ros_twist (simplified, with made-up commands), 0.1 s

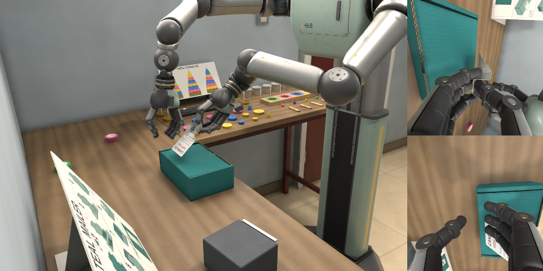R 670 -176 155, 14 -2 -99, -98 12 -14, 29, tips 0 -24 145, 23 23 147, 0 23 146, -23 23 146. L 574 -101 170, 76 -8 -64, 64 -8 77, 0, tips 0 6 144, 23 2 145, 0 -7 148, -23 3 145. Base. Camera 1156 790 566, -51 -77 -37, -82 57 -5

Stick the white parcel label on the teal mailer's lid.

right_twist: {linear: {x: 0.000, y: 0.000, z: 0.000}, angular: {x: 0.00, y: 0.00, z: 0.00}}
right_gripper: {position: 0.029}
right_thumb: {thumb_x: 0.000, thumb_y: 0.000, thumb_z: 0.000}
right_index: {index_x: 0.000, index_y: 0.000, index_z: 0.000}
right_middle: {middle_x: 0.000, middle_y: 0.000, middle_z: 0.000}
right_ring: {ring_x: 0.000, ring_y: 0.000, ring_z: 0.000}
left_twist: {linear: {x: 0.006, y: -0.022, z: -0.080}, angular: {x: 0.00, y: 0.00, z: 0.00}}
left_gripper: {position: 0.000}
left_thumb: {thumb_x: 0.000, thumb_y: 0.000, thumb_z: 0.000}
left_index: {index_x: 0.000, index_y: 0.000, index_z: 0.000}
left_middle: {middle_x: 0.000, middle_y: 0.000, middle_z: 0.000}
left_ring: {ring_x: 0.000, ring_y: 0.000, ring_z: 0.000}
cmd_vel: {linear: {x: 0.000, y: 0.000}, angular: {z: 0.00}}
